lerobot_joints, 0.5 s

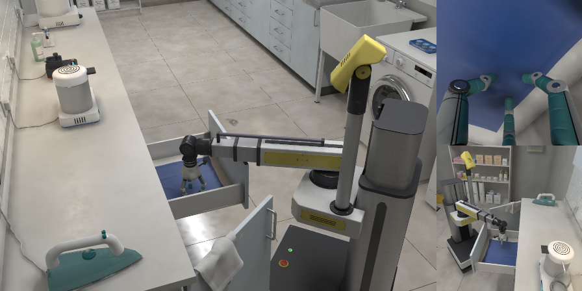R joints -16 77 77 0 -90 -118, 621 167 656, 0 0 -100, -70 72 0, 50, tips 0 -33 146, 29 16 146, -28 16 147. Torso joints 422. Camera -251 1560 1963, 39 -74 -55, -90 -44 -3
{"j1.pos": -16.3, "j2.pos": 77.1, "j3.pos": 77.1, "j4.pos": -0.1, "j5.pos": -89.9, "j6.pos": -117.8, "grip.pos": 35, "thumb_x.pos": 0.0, "thumb_y.pos": -33.1, "thumb_z.pos": 146.5, "index_x.pos": 28.9, "index_y.pos": 16.5, "index_z.pos": 146.3, "middle_x.pos": -28.4, "middle_y.pos": 16.2, "middle_z.pos": 146.7, "t1.pos": 422.1}

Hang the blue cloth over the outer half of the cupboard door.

{"j1.pos": -16.3, "j2.pos": 77.6, "j3.pos": 77.6, "j4.pos": -0.1, "j5.pos": -90.0, "j6.pos": -117.8, "grip.pos": 27, "thumb_x.pos": 0.0, "thumb_y.pos": -25.2, "thumb_z.pos": 149.3, "index_x.pos": 21.9, "index_y.pos": 12.3, "index_z.pos": 147.8, "middle_x.pos": -21.6, "middle_y.pos": 12.0, "middle_z.pos": 147.9, "t1.pos": 414.5}
